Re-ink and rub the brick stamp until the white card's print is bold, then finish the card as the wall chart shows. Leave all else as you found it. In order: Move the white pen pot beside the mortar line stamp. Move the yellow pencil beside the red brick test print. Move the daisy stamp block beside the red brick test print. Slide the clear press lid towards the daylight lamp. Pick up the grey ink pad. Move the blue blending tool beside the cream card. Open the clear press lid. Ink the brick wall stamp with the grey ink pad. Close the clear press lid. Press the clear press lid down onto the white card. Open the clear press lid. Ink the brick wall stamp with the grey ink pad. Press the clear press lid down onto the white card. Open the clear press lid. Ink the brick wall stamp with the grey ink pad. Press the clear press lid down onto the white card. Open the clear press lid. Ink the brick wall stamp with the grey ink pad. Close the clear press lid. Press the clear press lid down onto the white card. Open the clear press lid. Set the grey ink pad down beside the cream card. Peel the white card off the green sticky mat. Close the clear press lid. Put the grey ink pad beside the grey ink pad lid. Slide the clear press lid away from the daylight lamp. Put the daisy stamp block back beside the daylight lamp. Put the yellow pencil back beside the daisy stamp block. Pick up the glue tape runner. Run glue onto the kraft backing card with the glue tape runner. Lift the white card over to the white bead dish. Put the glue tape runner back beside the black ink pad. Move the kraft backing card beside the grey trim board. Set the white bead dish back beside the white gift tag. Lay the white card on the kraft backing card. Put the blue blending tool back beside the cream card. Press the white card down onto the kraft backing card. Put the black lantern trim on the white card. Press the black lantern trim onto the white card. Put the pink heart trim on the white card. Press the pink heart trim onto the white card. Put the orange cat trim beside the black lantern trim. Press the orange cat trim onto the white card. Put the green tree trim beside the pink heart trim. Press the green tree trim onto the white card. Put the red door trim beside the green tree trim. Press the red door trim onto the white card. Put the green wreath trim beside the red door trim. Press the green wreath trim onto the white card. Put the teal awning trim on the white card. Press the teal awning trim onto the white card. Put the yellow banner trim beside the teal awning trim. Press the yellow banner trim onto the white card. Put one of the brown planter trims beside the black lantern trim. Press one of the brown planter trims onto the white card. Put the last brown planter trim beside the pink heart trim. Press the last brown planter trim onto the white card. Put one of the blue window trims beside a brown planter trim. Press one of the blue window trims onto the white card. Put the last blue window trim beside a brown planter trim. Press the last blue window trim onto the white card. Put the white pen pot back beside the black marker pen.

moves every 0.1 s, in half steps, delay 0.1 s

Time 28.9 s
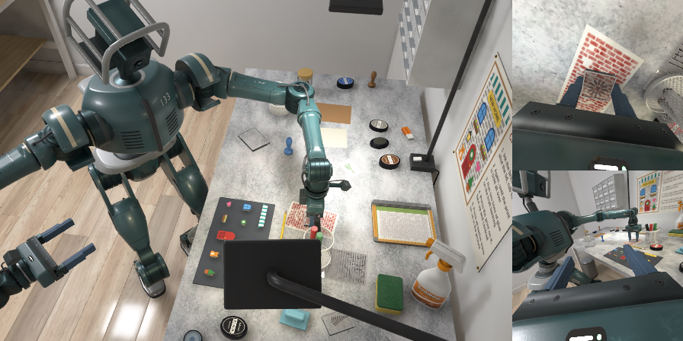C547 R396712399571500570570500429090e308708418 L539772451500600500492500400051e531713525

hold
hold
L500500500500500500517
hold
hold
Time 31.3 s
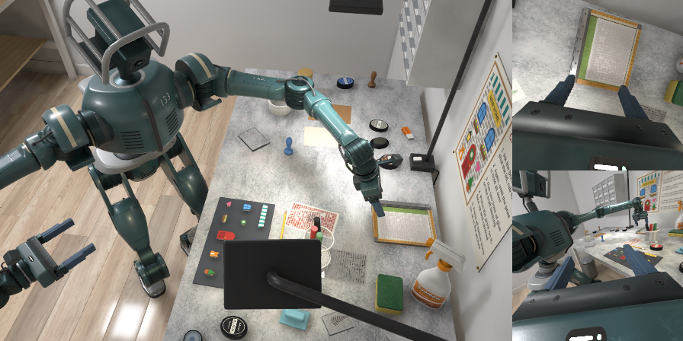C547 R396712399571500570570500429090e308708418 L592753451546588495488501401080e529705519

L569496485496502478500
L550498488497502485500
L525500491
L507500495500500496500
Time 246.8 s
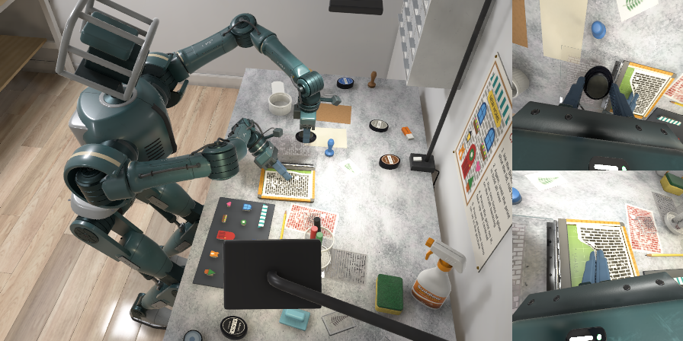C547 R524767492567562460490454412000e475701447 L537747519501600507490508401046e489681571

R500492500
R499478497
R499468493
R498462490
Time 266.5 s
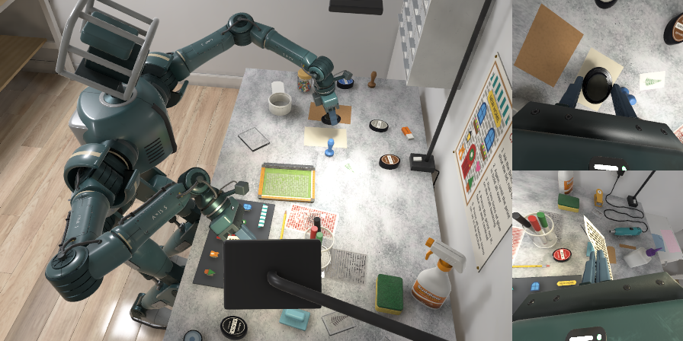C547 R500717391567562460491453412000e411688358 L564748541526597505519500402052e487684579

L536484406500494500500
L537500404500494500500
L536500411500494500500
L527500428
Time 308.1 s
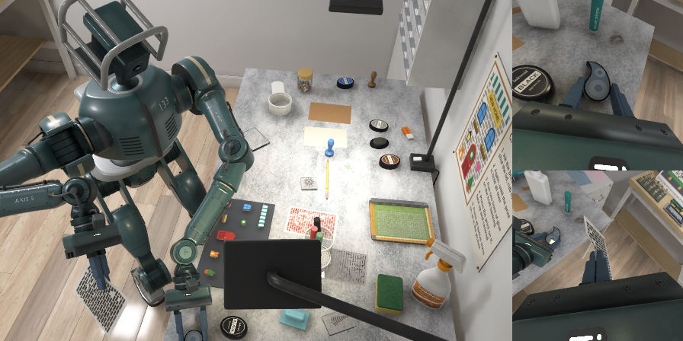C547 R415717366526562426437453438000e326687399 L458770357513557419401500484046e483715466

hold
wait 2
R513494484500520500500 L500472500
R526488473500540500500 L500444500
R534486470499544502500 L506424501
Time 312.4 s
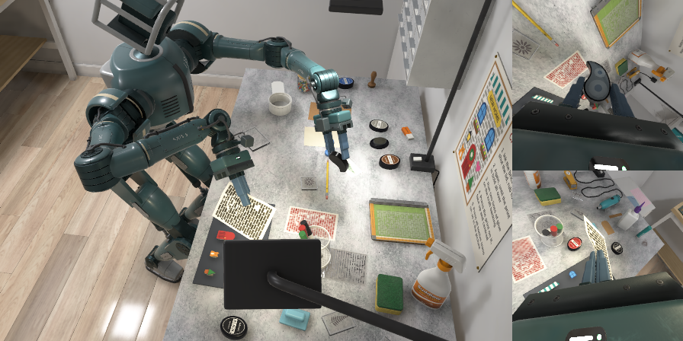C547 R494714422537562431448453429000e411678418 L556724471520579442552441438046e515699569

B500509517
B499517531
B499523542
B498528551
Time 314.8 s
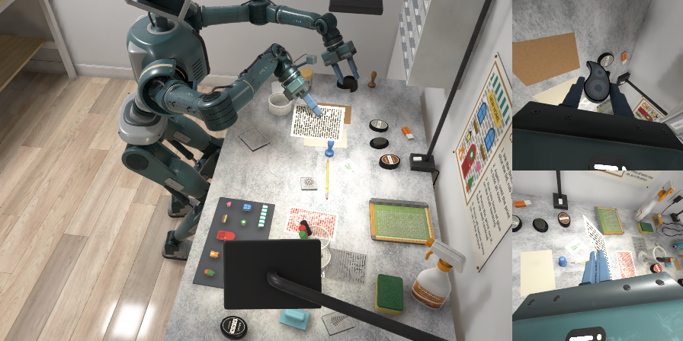C547 R546714509564562455485453413000e473678468 L581741579543579457574442467046e500707650

L502554496
L503538499498500499500
L500518500
L500506500
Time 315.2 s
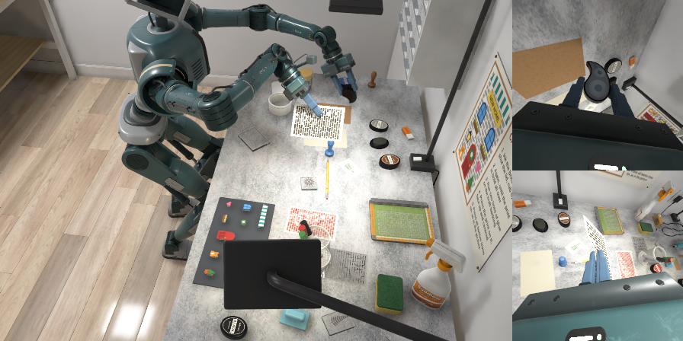C547 R546714509564562455485453413000e473678468 L582749579543579456574441467046e500712650

hold
hold
hold
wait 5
L500518500
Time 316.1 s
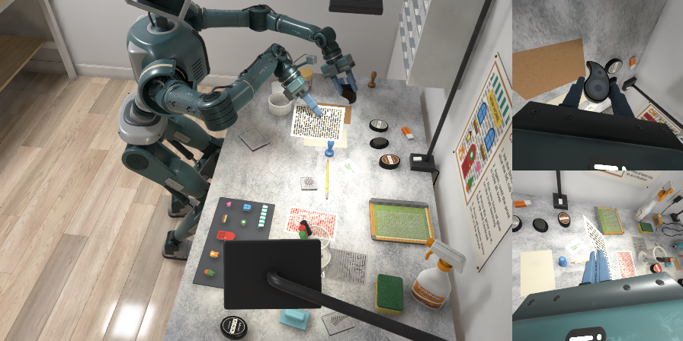C547 R546714509564562455485453413000e473678468 L582749578543579456574441467046e500712650

L502536501
L501542503502500501500
L501534503
L499520502
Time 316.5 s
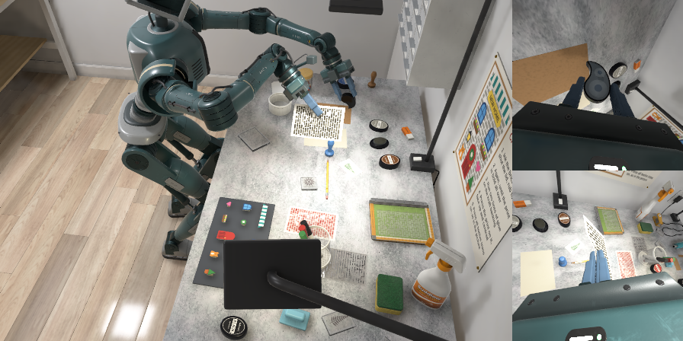C547 R546714509564562455485453413000e473678468 L582757579543579457574442466046e500715649

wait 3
L500500500
L500502500
L500504500
L500506500
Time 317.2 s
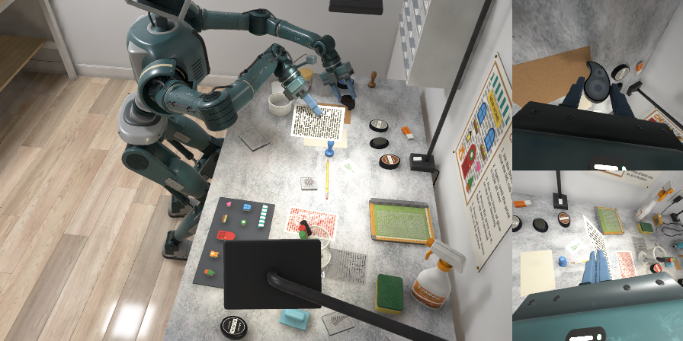C547 R546714509564562455485453413000e473678468 L582758579543579457574442466046e500716649

L500506500
L500504500
L500504500
L500504500
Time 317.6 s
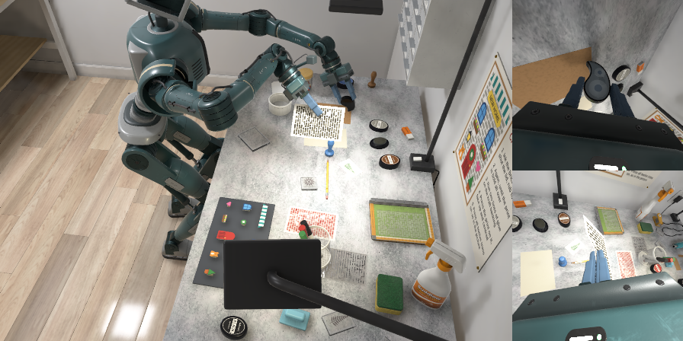C547 R546714509564562455485453413000e473678468 L582759579543579457574442466046e500716649

L500506500
L500500500
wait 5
L500504500
L500506500499500502500
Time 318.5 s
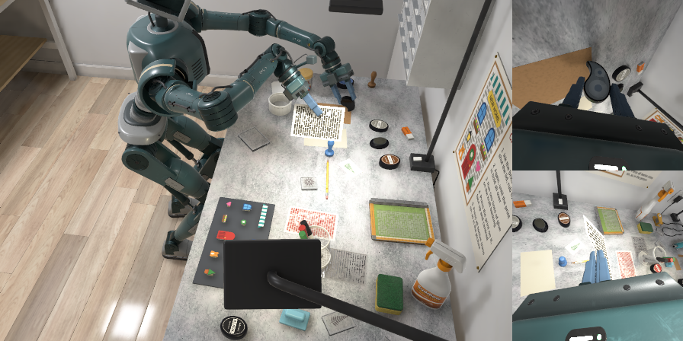C547 R546714509564562455485453413000e473678468 L582759579543579457574442466046e500716649

hold
hold
L482506504
L464506508
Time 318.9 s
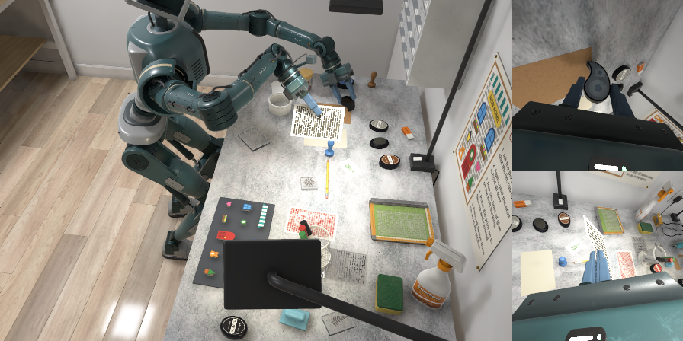C547 R546715509564562455485453413000e473678468 L581759579543579457574441467046e499717651

L453506511
L453506511
L454506510
L454506510
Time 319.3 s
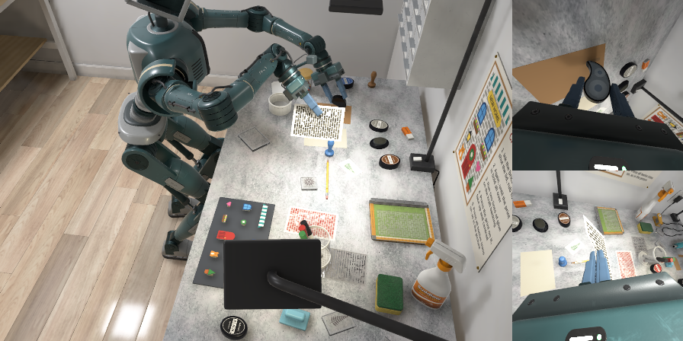C547 R546714509564562455485453413000e473678468 L571759581543579456574441467046e497717660

L454506510
L454506510
L452506509
L451506510
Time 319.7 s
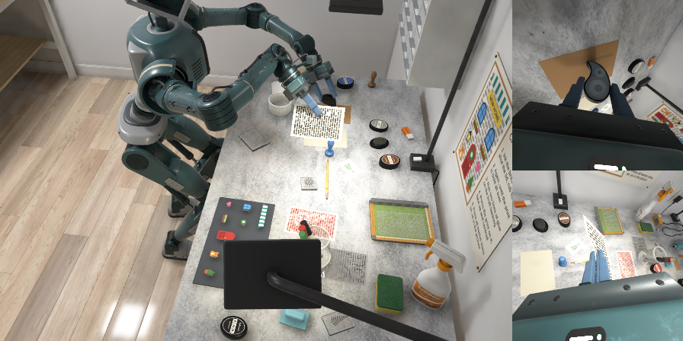C547 R546714509564562455485453413000e473678468 L562759583543579456574441467046e495718668

L454506510
L456506511
L459506510
L462506507
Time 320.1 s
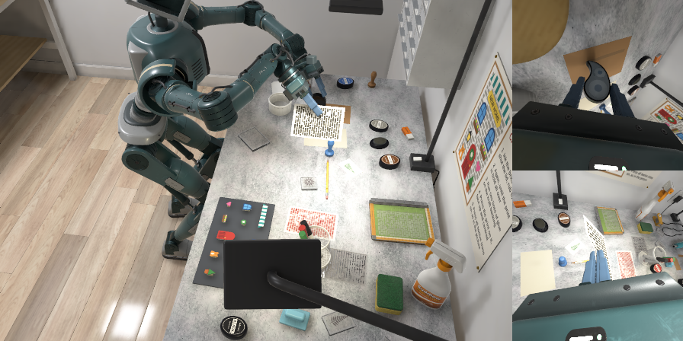C547 R546714509564562455485453413000e473678468 L553759585543579456574441467046e492718674

L477504506
hold
hold
L500506500500500500500
hold
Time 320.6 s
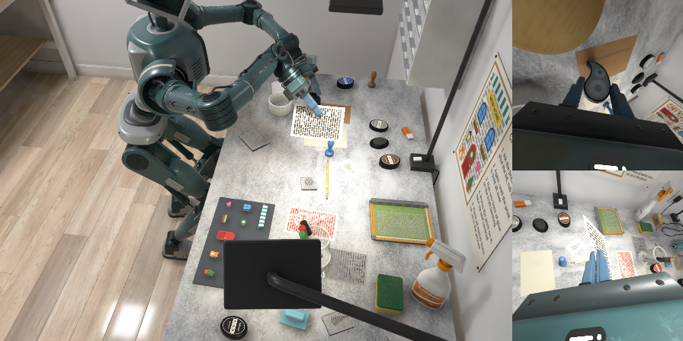C547 R546714509564562455485453413000e473678468 L550759585543579456574442467046e491718675

hold
L505490496
L515478490
L542478472e520484463
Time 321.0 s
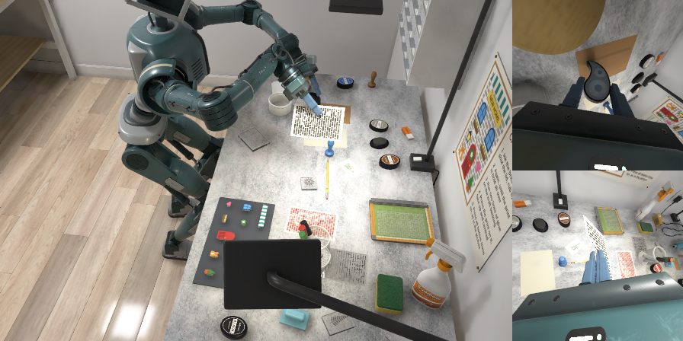C547 R546715509564562455485453413000e473678468 L551758585543579456574442467046e492717674

L566490456e529486436
L582496444
L583498442500500500500
L581496446
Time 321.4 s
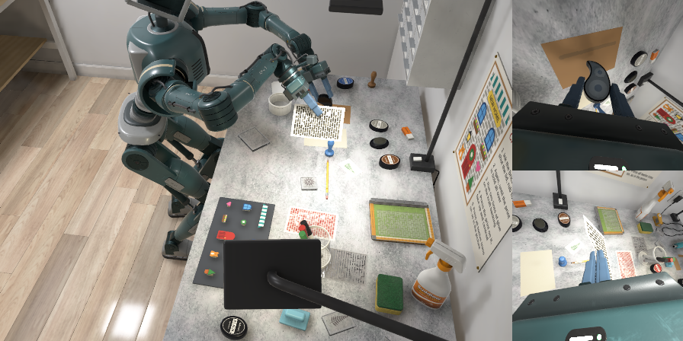C547 R546715509564562455485453413000e473678468 L565756575542579456574442466046e498716657

L573498453
L554502463
L533510477
L516518491
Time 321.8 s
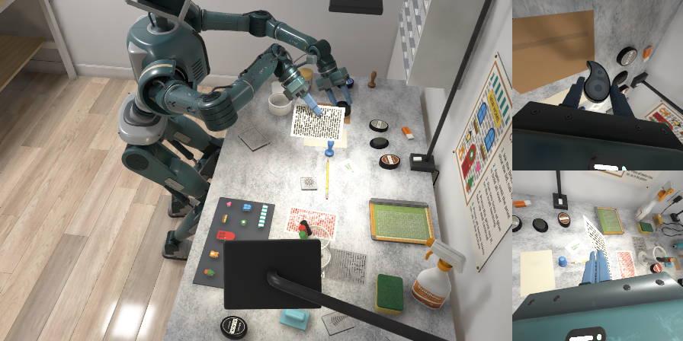C547 R546714509564562455485453413000e473678468 L578756566542579456574442466046e500715641

L508522498
L503514499
hold
hold
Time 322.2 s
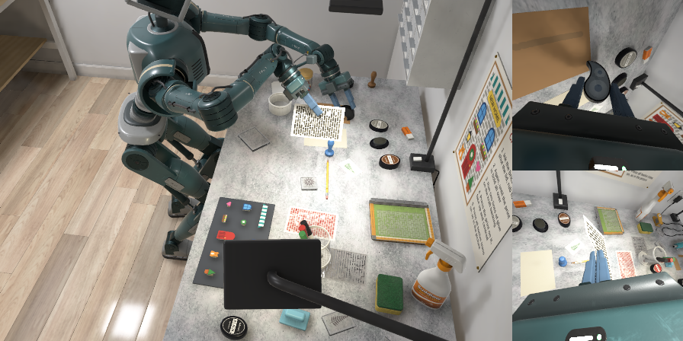C547 R546714509564562455485453413000e473678468 L579759566543579456574441467046e500716640

L499508502
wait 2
L482508504
L464508508
L454508510
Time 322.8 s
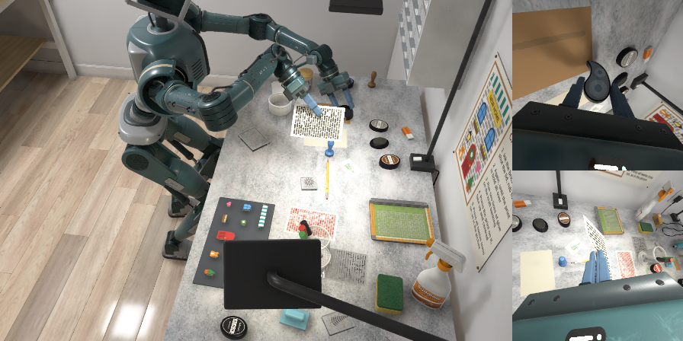C547 R546714509564562455485453413000e473678468 L576759566544578456573440467046e500717645

L451508510
L451508510
L453508511
L453508511
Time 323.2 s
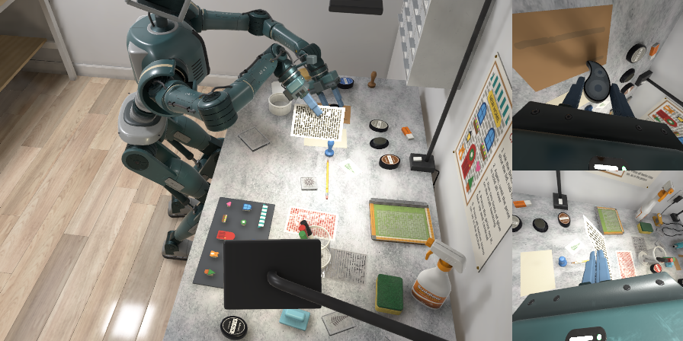C547 R546714509564562455485453413000e473678468 L567759568544578456573440467046e499717653

L451508510
L451508510
L454508510
L453508511
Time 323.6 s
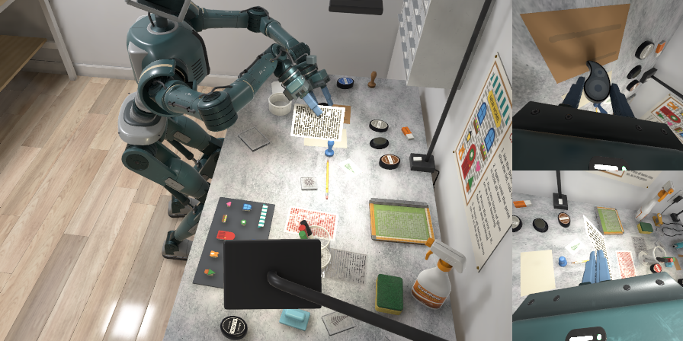C547 R546714509564562455485453413000e473678468 L557759570544578456573440467046e497718660

L453508511
L454508510e493498521
L462508507e495494518
L477508506
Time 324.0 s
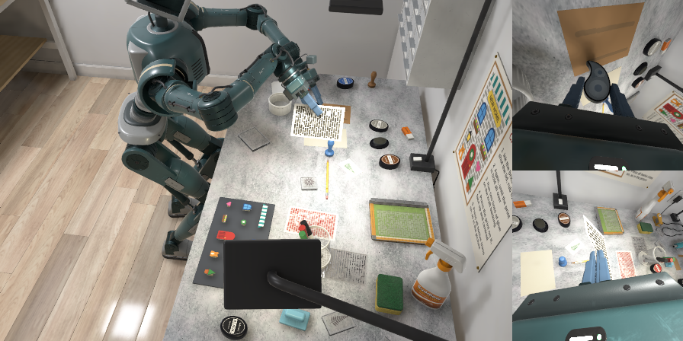C547 R546714509564562455485453413000e473678468 L549759572544578456573441467046e496717665

L489508503
hold
hold
L496480503
R503502504 L496450503
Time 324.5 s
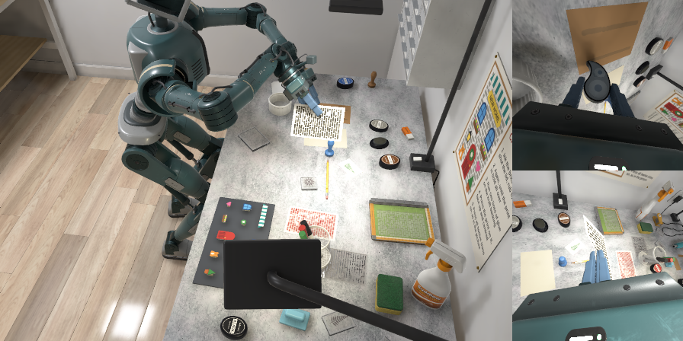C547 R546714509564562455485453413000e473678468 L547759572543579456574441467046e496717665

R507508522 L499422506
R512516545 L494418515
R522524570 L487426541
R527532587 L481442567
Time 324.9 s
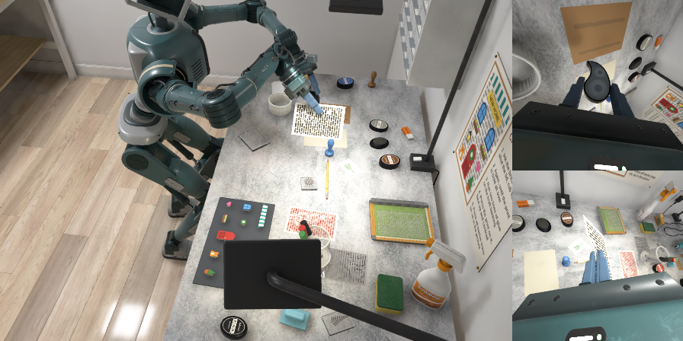C547 R548717515564563455485453413000e480677475 L546744574543579456574442467046e495709669

R526534595 L474462588e461480581
R526534595500502500500 L471476598
R527532594 L469480601
R529534595e549508592 L468482603
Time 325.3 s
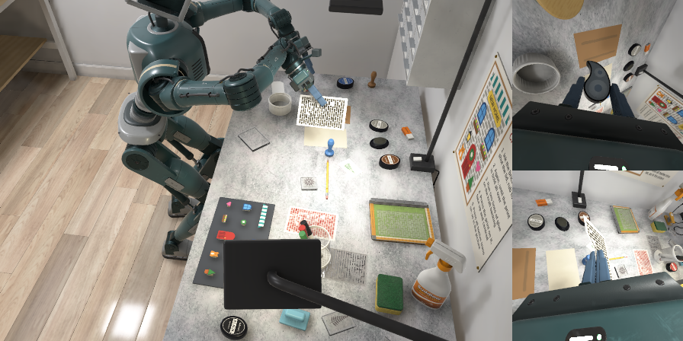C547 R553724535563563454484453413000e493677493 L541736593543579456574441467046e485706686

R529534595e542510595 L468482603
R527534594 L466482602
R527536594 L467482600
R528536596499500497500 L468482603
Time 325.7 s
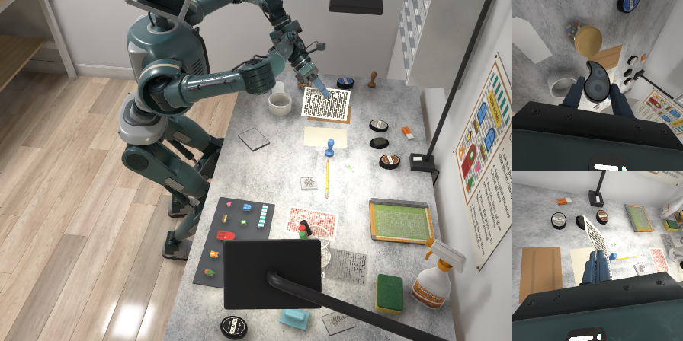C547 R559731555563563454484453413000e501681513 L533732614543579456574442467046e469706702

R529536595 L468482603
R526540591 L468482603
R521554572 L467482600
R514566555 L470482599
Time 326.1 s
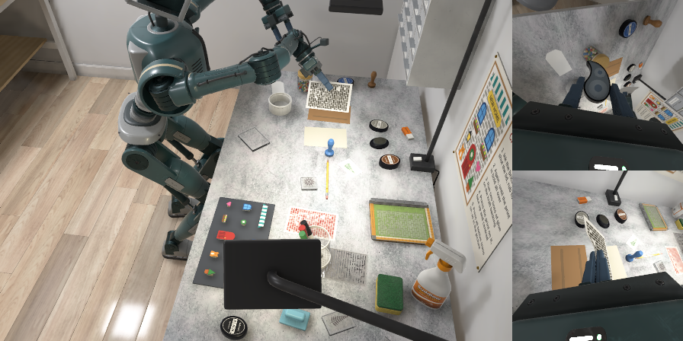C547 R564740575563562454483453414000e504689533 L526727636543579456574442467046e450706712

R509560534 L471482593
R507544522 L474484583
R503524511 L480488564
R501510503 L487494541
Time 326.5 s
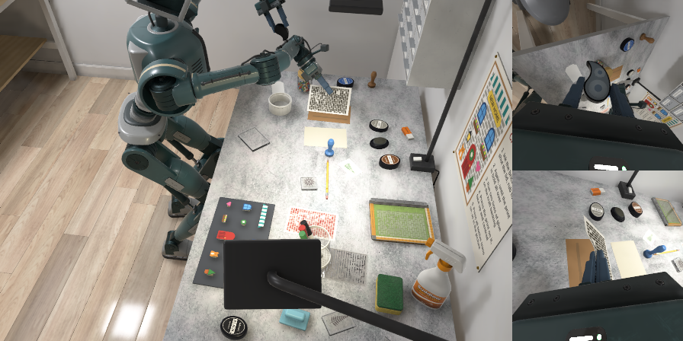C547 R566751582563562454483453413000e505696540 L520724654543579456574442467046e435705716

L494496520
hold
hold
L500500500
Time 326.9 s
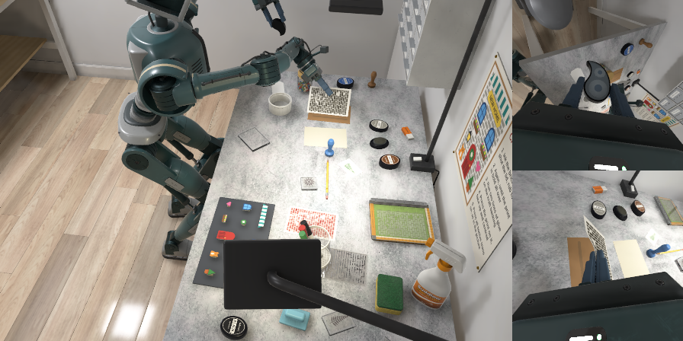C547 R566752582563562454483453413000e505696539 L519723658542579456574442467046e434705716

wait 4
L502502501
hold
hold
hold
R503514490e500498496
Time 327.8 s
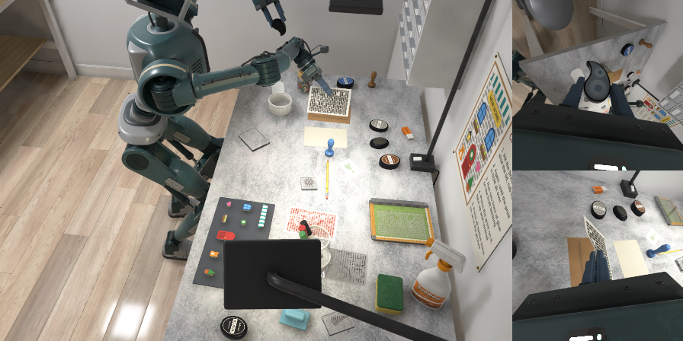C547 R566752582563562454483453413000e505696539 L519723658542579456574442467046e434705716

R505528482
R506530485
R503528495
R502528508
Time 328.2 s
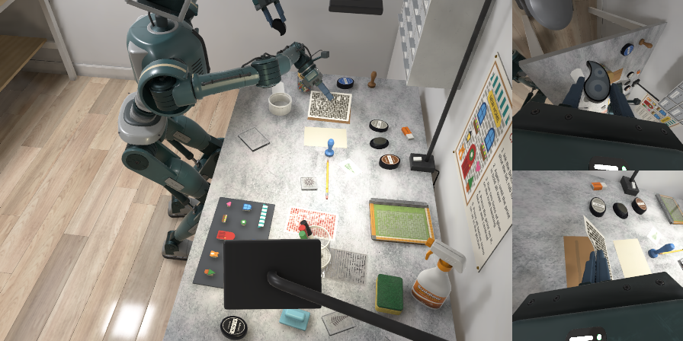C547 R567757579563562454483453413000e505698538 L519723658542579456574442467046e434705716

R502530517502498501500
R503532520
R503532515504500500500
R502530513513500498500
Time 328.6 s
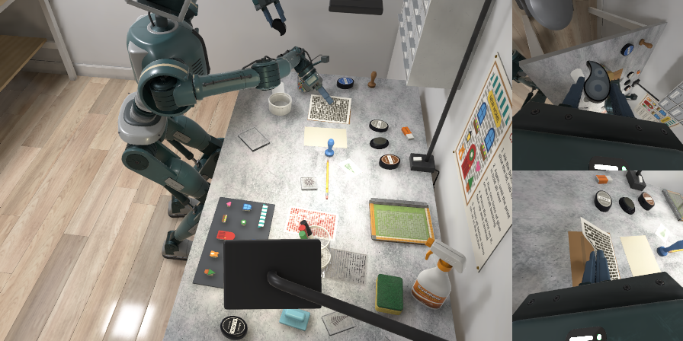C547 R567763582563563455484454413000e505703542 L519723658542579456574442467046e434705716

R501526507521500495500
R499518502529500493500
R500510500535500494500
R499506497538500493500
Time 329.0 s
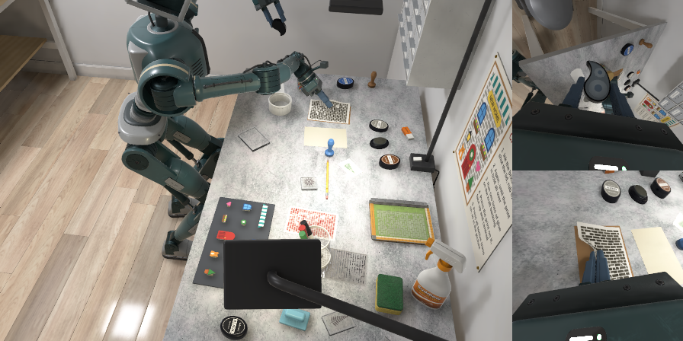C547 R568768583566567466482469406000e506705535 L519723658542579456574442467046e434705716

R499504497535500494500
R498502499522500496500
hold
L499500502
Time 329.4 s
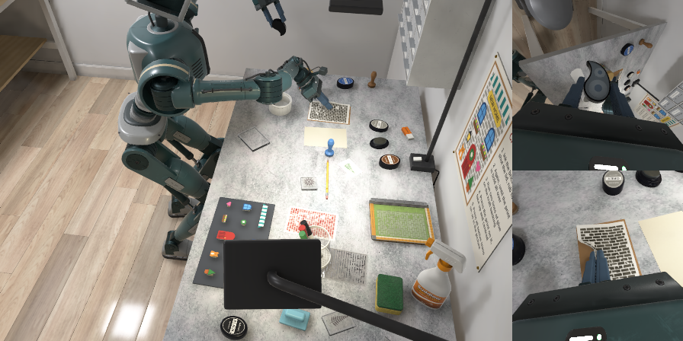C547 R567768583568570480482490402000e506705527 L519723658542579456574442467046e434705716

hold
hold
hold
hold
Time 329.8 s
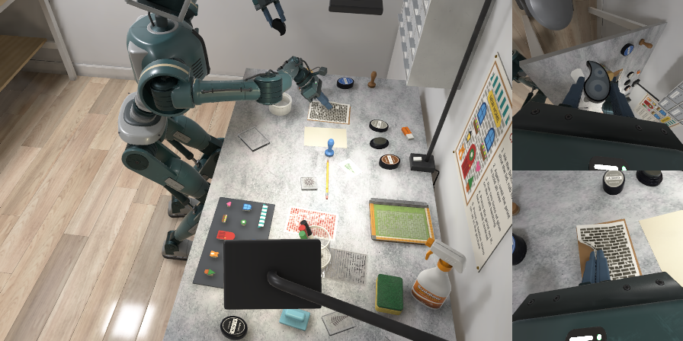C547 R567768583568570480482490402000e506705527 L519723658542579456574442467046e433705716

R501508498515500497500
R502516496528500494500
R502516496522500496500
R500512500e500500491
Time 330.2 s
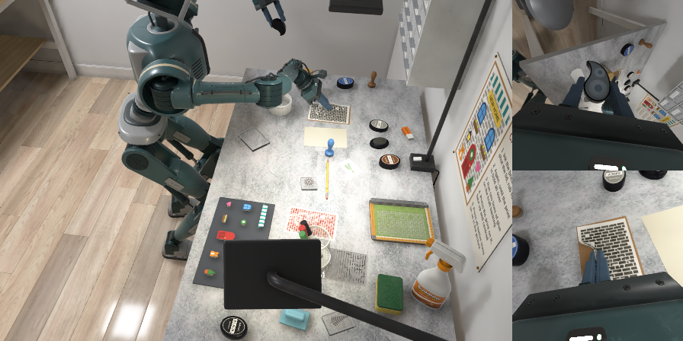C547 R568770583570570488482502402000e506707521 L519723658542579456574442467046e433705716

R500516500502500501500
R500520500
hold
hold
